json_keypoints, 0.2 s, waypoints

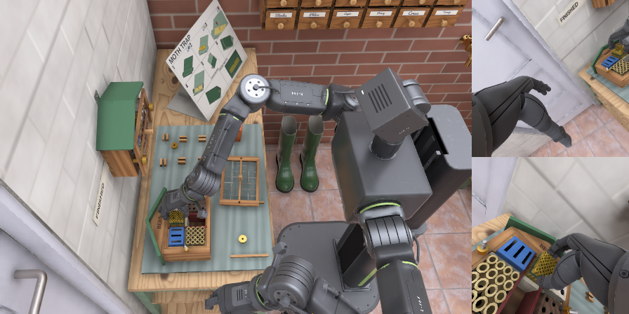R 613 42 917, 1 1 -100, 100 0 1, 39, tips 13 13 105, 20 64 106, 5 64 105, -9 35 47, -18 35 43. L 447 352 1139, 0 0 -100, -100 0 0, 81, tips 13 11 103, 20 -89 104, 6 -90 105, -8 -34 56, -18 -33 50. Base. Camera 457 539 1953, -3 -56 -83, -100 4 1
{"right": {"points": [612.3, 41.4, 1036.7, 583.6, 42.4, 916.5, 642.5, 42.5, 916.9], "thumb": [12.6, 12.7, 104.5], "index": [19.7, 64.2, 105.6], "middle": [4.8, 64.2, 105.3], "ring": [-8.7, 35.2, 47.0], "little": [-18.0, 34.9, 42.7]}, "left": {"points": [447.6, 352.4, 1258.6, 397.0, 352.2, 1138.7, 497.6, 352.2, 1138.5], "thumb": [12.7, 10.6, 103.2], "index": [19.7, -89.0, 104.3], "middle": [5.5, -89.5, 105.2], "ring": [-8.4, -33.9, 55.5], "little": [-17.9, -32.5, 50.2]}, "base": [0.0, 0.0, 0.000]}

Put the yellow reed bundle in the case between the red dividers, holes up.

{"right": {"points": [612.2, 41.5, 1016.8, 591.2, 42.5, 896.7, 635.2, 42.6, 897.0], "thumb": [12.6, 26.7, 102.5], "index": [18.7, 56.2, 104.6], "middle": [5.8, 57.2, 103.3], "ring": [-8.7, 36.2, 47.0], "little": [-17.7, 34.9, 42.6]}, "left": {"points": [447.6, 352.4, 1258.7, 396.9, 352.2, 1138.8, 497.5, 352.3, 1138.5], "thumb": [12.6, 10.3, 103.3], "index": [19.7, -89.0, 104.2], "middle": [5.6, -89.5, 105.3], "ring": [-8.2, -33.8, 56.3], "little": [-17.3, -32.6, 50.6]}, "base": [0.0, -0.1, 0.000]}
